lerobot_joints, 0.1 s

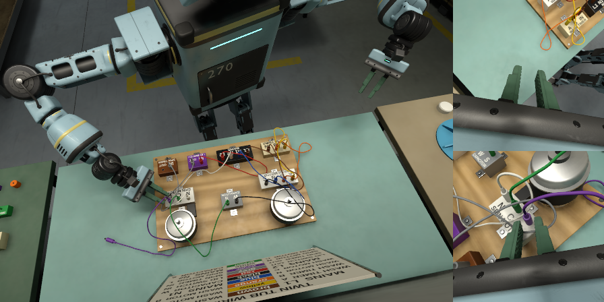R joints 79 103 -107 122 -48 16 -72, 325 -403 61, 55 51 -66, 68 -74 0, 19. L joints 70 88 -52 119 114 -69 138, 379 343 230, 21 -53 -82, -93 -36 -1, 23. Torso joints 503. Base. Camera 701 -305 916, -44 18 -88, 46 89 -5
{"right_j1.pos": 78.8, "right_j2.pos": 102.7, "right_j3.pos": -106.8, "right_j4.pos": 121.8, "right_j5.pos": -47.5, "right_j6.pos": 15.7, "right_j7.pos": -72.5, "right_grip.pos": 18, "left_j1.pos": 69.6, "left_j2.pos": 88.1, "left_j3.pos": -52.4, "left_j4.pos": 119.2, "left_j5.pos": 113.9, "left_j6.pos": -68.5, "left_j7.pos": 138.4, "left_grip.pos": 21, "t1.pos": 502.7, "forward.pos": 0.0, "left.pos": 0.0, "turn_left.pos": 0.0}

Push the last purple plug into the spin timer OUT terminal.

{"right_j1.pos": 82.3, "right_j2.pos": 111.0, "right_j3.pos": -103.6, "right_j4.pos": 124.0, "right_j5.pos": -48.7, "right_j6.pos": 24.6, "right_j7.pos": -70.4, "right_grip.pos": 18, "left_j1.pos": 69.6, "left_j2.pos": 88.2, "left_j3.pos": -52.3, "left_j4.pos": 119.2, "left_j5.pos": 114.0, "left_j6.pos": -68.6, "left_j7.pos": 138.4, "left_grip.pos": 21, "t1.pos": 502.0, "forward.pos": 0.0, "left.pos": 0.1, "turn_left.pos": 0.0}
